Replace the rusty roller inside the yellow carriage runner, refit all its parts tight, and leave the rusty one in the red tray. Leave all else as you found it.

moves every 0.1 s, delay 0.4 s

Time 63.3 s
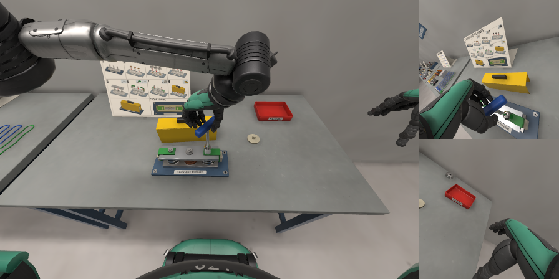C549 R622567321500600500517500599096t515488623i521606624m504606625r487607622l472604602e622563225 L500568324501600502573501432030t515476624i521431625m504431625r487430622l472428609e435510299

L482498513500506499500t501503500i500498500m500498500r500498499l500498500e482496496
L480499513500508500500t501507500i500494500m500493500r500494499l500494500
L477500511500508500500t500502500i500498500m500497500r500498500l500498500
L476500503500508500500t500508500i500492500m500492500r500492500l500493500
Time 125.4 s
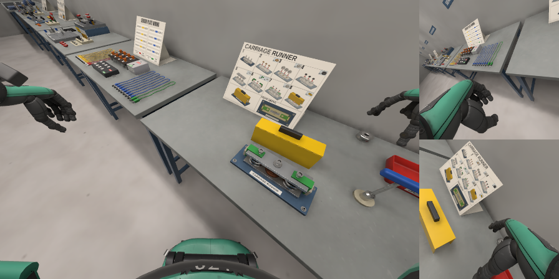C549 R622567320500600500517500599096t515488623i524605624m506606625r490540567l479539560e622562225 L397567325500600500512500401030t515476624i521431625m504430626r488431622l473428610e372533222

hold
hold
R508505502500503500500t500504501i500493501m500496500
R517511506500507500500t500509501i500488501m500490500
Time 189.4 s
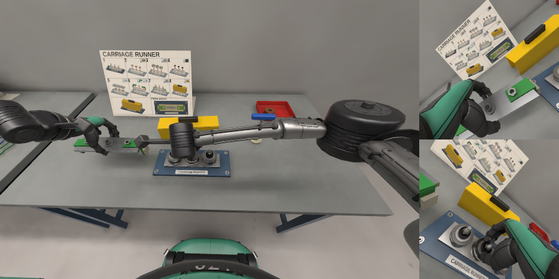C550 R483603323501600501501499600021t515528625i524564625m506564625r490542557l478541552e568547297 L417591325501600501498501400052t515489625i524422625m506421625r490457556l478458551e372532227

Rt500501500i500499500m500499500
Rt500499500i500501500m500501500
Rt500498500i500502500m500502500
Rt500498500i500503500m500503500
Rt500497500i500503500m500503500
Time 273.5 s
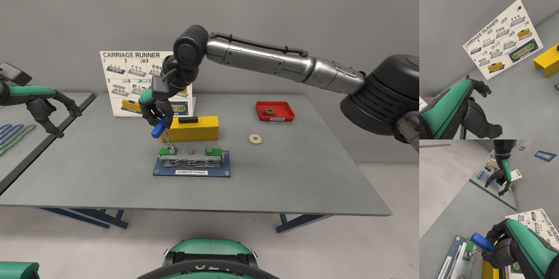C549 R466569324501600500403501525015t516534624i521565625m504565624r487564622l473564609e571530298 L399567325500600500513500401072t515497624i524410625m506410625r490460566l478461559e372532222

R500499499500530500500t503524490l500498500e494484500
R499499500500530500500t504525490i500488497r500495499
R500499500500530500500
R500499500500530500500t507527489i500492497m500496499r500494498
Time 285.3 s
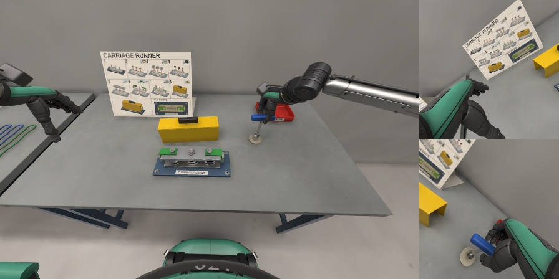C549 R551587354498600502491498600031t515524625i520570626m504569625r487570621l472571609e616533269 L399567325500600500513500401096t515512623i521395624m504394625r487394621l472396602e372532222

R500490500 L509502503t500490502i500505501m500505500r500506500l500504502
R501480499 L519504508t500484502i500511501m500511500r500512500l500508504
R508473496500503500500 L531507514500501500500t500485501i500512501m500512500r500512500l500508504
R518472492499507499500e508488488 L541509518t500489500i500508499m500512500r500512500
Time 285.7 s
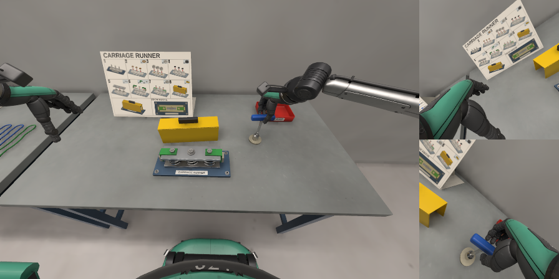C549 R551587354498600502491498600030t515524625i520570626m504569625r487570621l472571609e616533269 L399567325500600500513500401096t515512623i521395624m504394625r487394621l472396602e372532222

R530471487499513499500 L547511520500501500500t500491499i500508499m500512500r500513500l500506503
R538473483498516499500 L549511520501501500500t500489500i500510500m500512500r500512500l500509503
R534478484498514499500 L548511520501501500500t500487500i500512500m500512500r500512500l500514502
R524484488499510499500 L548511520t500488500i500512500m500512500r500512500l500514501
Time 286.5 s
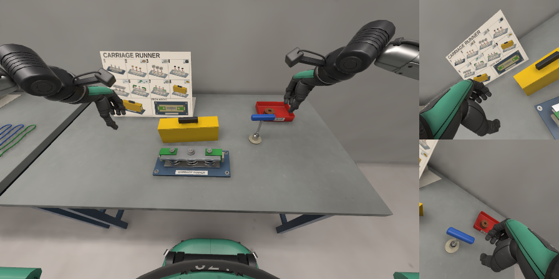C549 R568568347500600501516499599030t515525625i520570626m504569625r487570621l472571609e622528258 L431575340500600500511500401046t515483625i521421626m504421625r488422621l472419609e375532252

L548511520501501500500t500499500i500502500m500502500
L547510520t500493499i500505500m500502500
L546511519501501500500t500502500i500500501
L545510519i500499500e535503531
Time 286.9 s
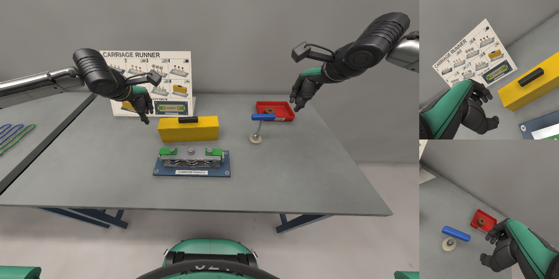C550 R569567346500600500518500598030t515525625i520570626m504569625r487570621l472571609e622528257 L452579348500600500509500400039t515480624i521426625m504426625r488427621l472425609e385531272

L536508515e529501523
L524505511501501499500e520501514
L511503505
L503500501
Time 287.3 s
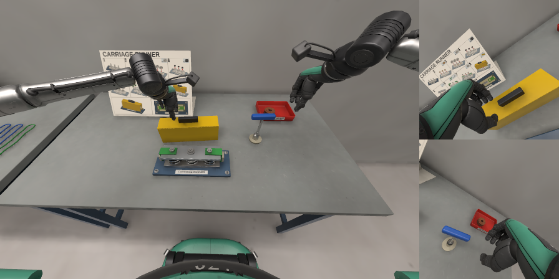C550 R569567346500600500518500598030t515525625i520570626m504569625r487570621l472571609e622527257 L472584357500600500508500400034t515477624i521429626m504428625r488427621l472425609e400533287

L500500499500500500500
hold
hold
L500504499500501500500
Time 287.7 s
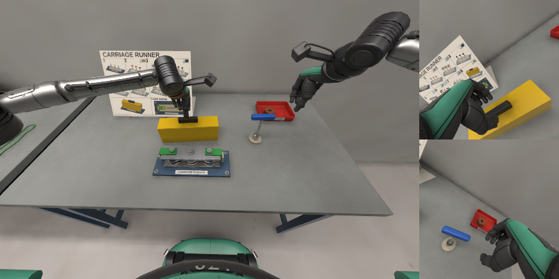C549 R569567346500600500518500598030t515525625i520570626m504569625r487570621l472571609e622528257 L479586360501600501507501400036t515479624i521427625m504428625r488427621l472425609e405534291

L500508499500502501500
L499512499
L500513500
L500513500
L500511499
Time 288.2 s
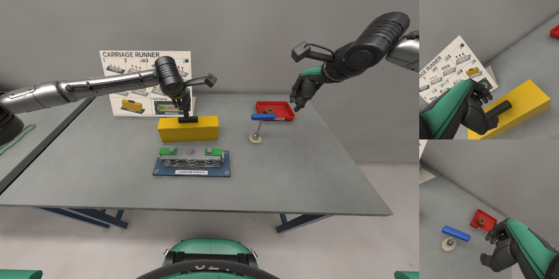C549 R569567346500600500518500598030t515525625i520570626m504569625r487570621l472571609e622528257 L479587359500600501506501400036t515479624i521427625m504428625r488427621l472425609e405534291

L500507499
hold
hold
Lt500498500i500503500m500503500r500503500l500502500
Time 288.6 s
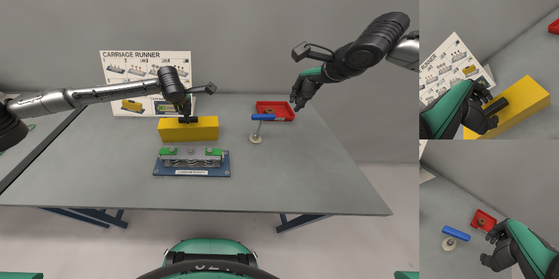C549 R569567346500600500518500598030t515525625i520570626m504569625r487570621l472571609e622528257 L479592359500600501505501400036t515479624i521427625m504428625r488427621l472425609e406536291

Lt500496500i500505500m500505500r500505500l500505500
Li500505500
Lt500497500i500505500m500505500r500505500l500505500
Lt500497500i500505500m500505500r500505500l500505500
Lt499497500i500505500m500505500r500505500l500505500
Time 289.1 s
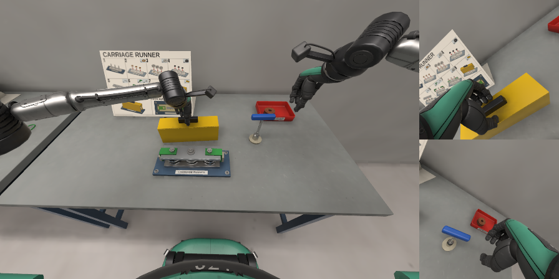C549 R569567346500600500518500598030t515525625i520570626m504569625r487570621l472571609e622528257 L479594359500600501506501400034t515478624i521429625m504429625r488428621l472426609e406537291

Lt499497500i500505500m500505500r500505500l500506500
Lt500497500i500505500m500505500r500505500l500506500
Lt500497500i500505500m500505500r500505500l500506500
Lt500496501i500506500m500499500r500505500l501506500
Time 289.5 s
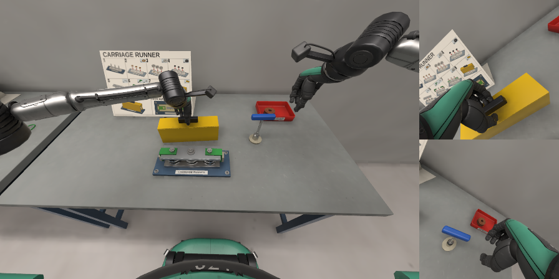C549 R569567346500600500518500598030t515525625i520570626m504569625r487570621l472571609e622528257 L479594359500600501506501400023t516474624i521435625m504435625r488435621l472432609e406537291

Lt500496501i500506500r500505500l501506500
Lt500498499i500502499m500501499r500501500
Lt501491497i500505498m500505499r500502499
Lt502485494i499507496m500507498r500503499
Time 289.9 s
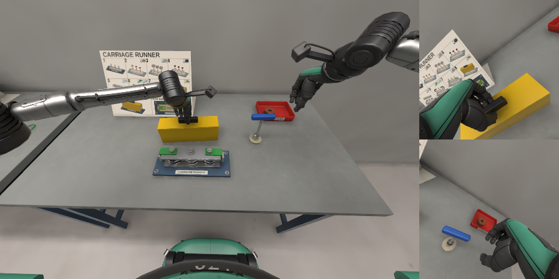C549 R569567346500600500518500598030t515525625i520570626m504569625r487570621l472571609e622528257 L479594359500600501506501400015t515471624i521441626m504441626r488441622l472440609e406537291

L500499500t502483494i499509496l500501499
L500494500t501483495i499510497m500505499
L500489500i500510497m500505498r501503499
L500487500i500512496
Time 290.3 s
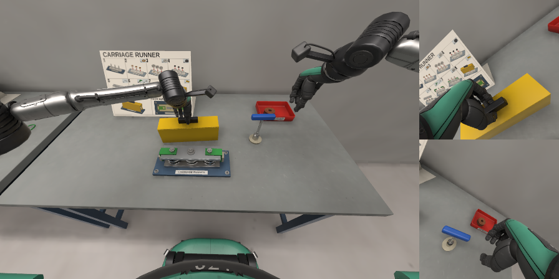C549 R569567346500600500518500598030t515525625i520570626m504569625r487570621l472571609e622528257 L479594359500600501505501400012t515469624i521442626m504441625r487442622l473444609e406537291

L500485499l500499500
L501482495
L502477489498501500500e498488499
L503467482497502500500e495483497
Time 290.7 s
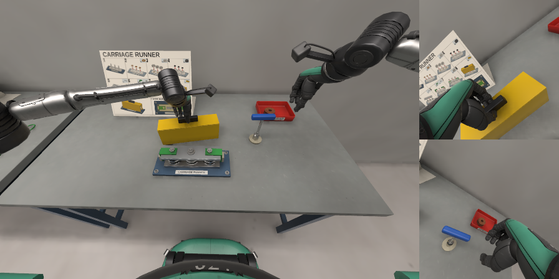C549 R569567346500600500518500598030t515525625i520570626m504569625r487570621l472571609e622528257 L479591359499600501506501400011t516468624i521442626m504442625r487443622l473445608e406536291

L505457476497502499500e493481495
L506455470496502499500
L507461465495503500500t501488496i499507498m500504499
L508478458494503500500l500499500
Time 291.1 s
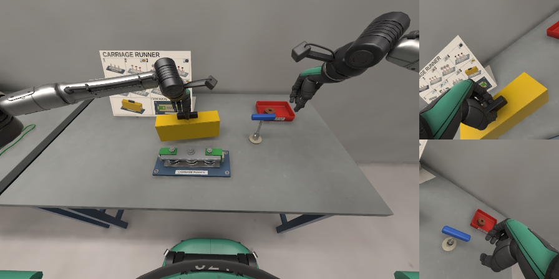C549 R569567346500600500518500598030t515525625i520570626m504569625r487570621l472571609e622528257 L479583356500600499505499400011t516468624i521442626m504443625r488443622l473445609e404531290

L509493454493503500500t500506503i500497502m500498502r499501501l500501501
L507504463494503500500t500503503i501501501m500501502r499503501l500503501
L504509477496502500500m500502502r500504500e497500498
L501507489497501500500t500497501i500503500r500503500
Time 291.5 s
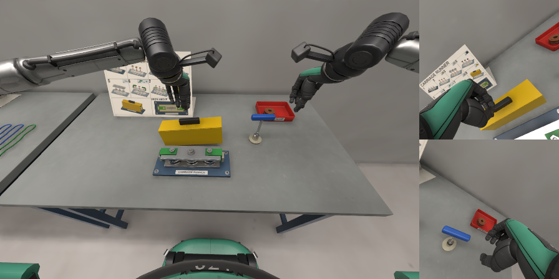C549 R569567346500600500518500598030t515525625i520570626m504569625r487570621l472571609e622528258 L482566343500600495501495400000t515458621i521448624m504447623r488445621l473445609e402526289

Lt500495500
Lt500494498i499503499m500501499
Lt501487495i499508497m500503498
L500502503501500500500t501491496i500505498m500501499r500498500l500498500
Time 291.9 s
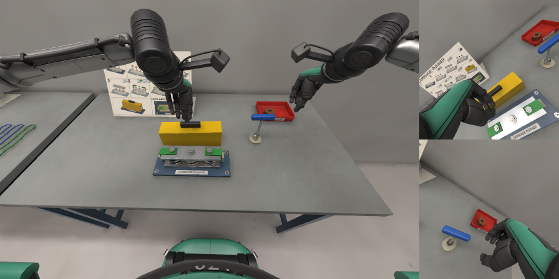C549 R569567346500600500518500598030t515525625i520570626m504569625r487570621l472571609e622528257 L484568329500599488497488401000t515461624i521448625m504448625r487448622l472447610e401526288

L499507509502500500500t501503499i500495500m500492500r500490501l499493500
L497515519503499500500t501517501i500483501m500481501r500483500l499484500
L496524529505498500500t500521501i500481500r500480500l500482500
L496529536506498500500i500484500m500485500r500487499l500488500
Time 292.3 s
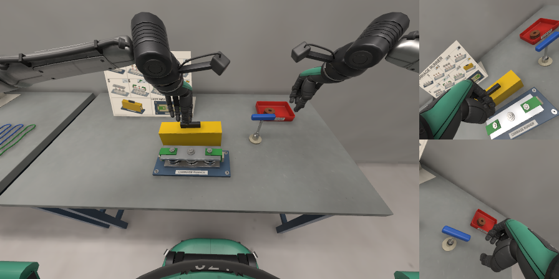C549 R569567346500600500518500598030t515525625i520570626m504569625r487570621l472571609e622528257 L484568329500599487497487401000t514458624i521449625m504450625r487449622l473447609e401526288

L496530538507498500500t500509500m500493500l501492499
L496526533507498500500r500498500e505509504
L497519523505499500500
L498510513503499500500
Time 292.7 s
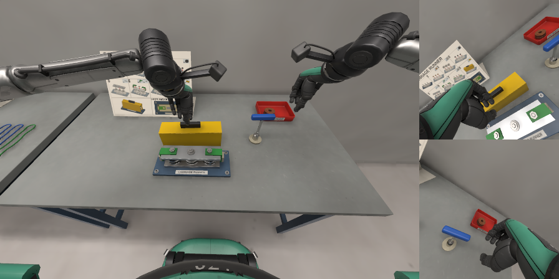C549 R569567346500600500518500598030t515525625i520570626m504569625r487570621l472571609e622528257 L483576338500600492499492400025t515473624i521433626m504433626r487431622l472431610e402530289

L499504505
hold
hold
hold
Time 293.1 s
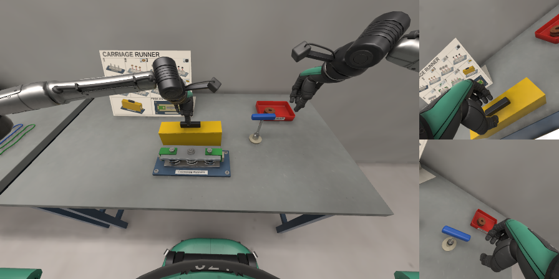C550 R569567346500600500518500598030t515525625i520570626m504569625r487570621l472571609e622527257 L482585351500600499501499400035t515479624i521428626m504428625r487427622l472426609e404533290

hold
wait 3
L500503500501500500500
L500508500
L500512500
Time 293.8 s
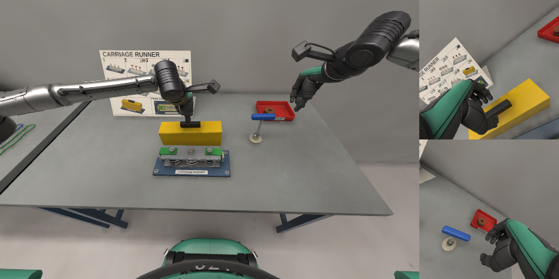C550 R569567346500600500518500598030t515525625i520570626m504569625r487570621l472571609e622528257 L481586352500600500502500400036t515479624i521428626m504428625r487427622l472426609e404533290

L500513500
L500512499
L500510500
L500506500
hold
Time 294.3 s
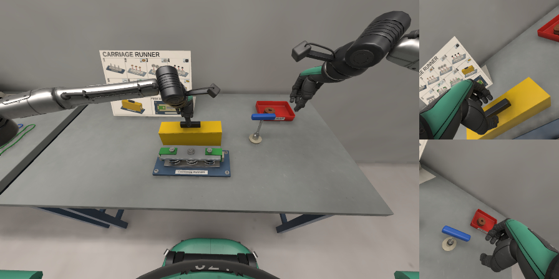C550 R569567346500600500518500598030t515525625i520570626m504569625r487570621l472571609e622528257 L481589352500600501502501400036t515479624i521428626m504428625r487427622l472426609e404535290

L500500499
Lt500497500i500504500m500503500r500503500l500504500
Lt500495500i500506500m500505500r500506500l500506500
Lt500495500m500505500
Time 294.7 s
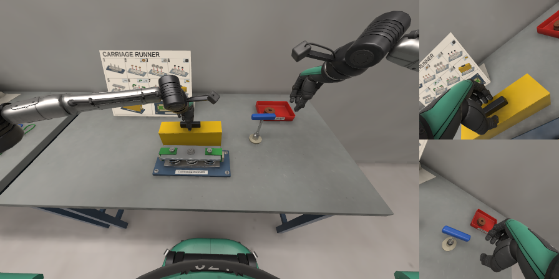C550 R569567346500600500518500598030t515525625i520570626m504569625r487570621l472571609e622528257 L482593352500600501502501400036t515479624i521428626m504428625r487427622l472426609e404537290

Lt500496500i500506500m500505500r500506500l500505500
Lt500496500i500506500m500505500r500506500l500505500
Lt500496500i500506500m500505500r500506500
Lt500496500i500506500m500505500r500506500l500505500
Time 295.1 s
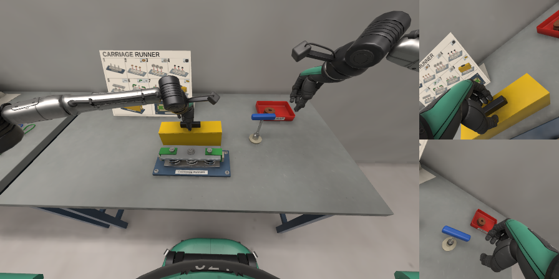C550 R569567346500600500518500598030t515525625i520570626m504569625r487570621l472571609e622528257 L482593352500600501502501400029t515476624i521432626m504431625r487431622l472430609e404537290

Lt500496500i500501500m500505500r500506500l500504500
Lt500496500m500506500r500506500l500504500
Lt500498500m500506499r500501499l500504500
Lt500497499i500504499m500501499r501503499l500506500
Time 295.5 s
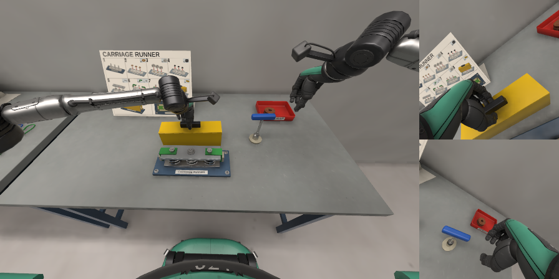C550 R569567346500600500518500598030t515525625i520570626m504569625r487570621l472571609e622528257 L482593352500600501502501400018t515471624i521438626m504437626r487438622l472435609e404537290

Lt501489497i500508498m500501498r501503499
Lt501483495i499511497m500503498r501502499
Lt501482494m500504498r500503499
L500499500i499510497m500505498l500501500
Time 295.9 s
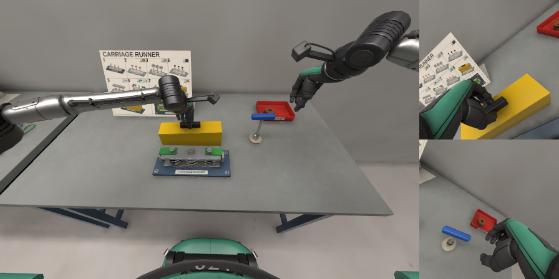C550 R569567346500600500518500598030t515525625i520570626m504569625r487570621l472571609e622528257 L482593352500600501502501400014t515470625i521439626m504442626r487441622l472441609e404537290

L500495500
L500490500
L500486500i500511496
L500486500
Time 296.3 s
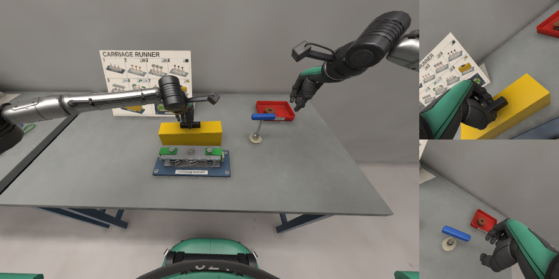C550 R569567346500600500518500598030t515525625i520570626m504569625r487570621l472571609e622528257 L482593352500600501502501400011t515468624i521442626m504441625r487442622l472445609e404537290

L501482498
L501476496499501499500e499488499
L501465492e497483498
L501456488498501500500e498481498
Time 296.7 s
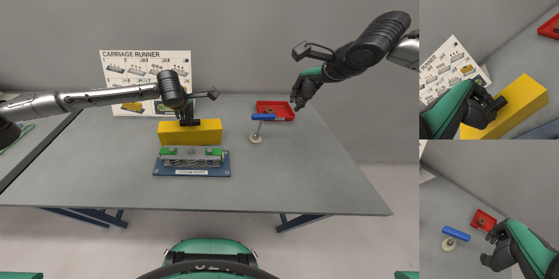C550 R569567346500600500518500598030t515525625i520570626m504569625r487570621l472571609e622527257 L481589352500600501502501400011t516467624i521441626m504442625r487442622l472445609e404535290

L502456481496501500500e499481498
L503461473495501500500
L504477462493502501500
L504492457491502501500
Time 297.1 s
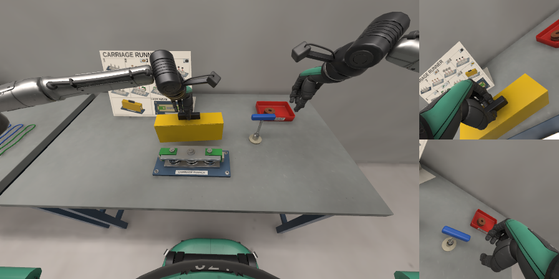C550 R569567346500600500518500598030t515525625i520570626m504569625r487570621l472571609e622527257 L482578349501600500501500400011t516468624i521442626m504442625r487442622l472445609e403531289

L504503467493502500500
L502508481496501500500
L501507492
hold
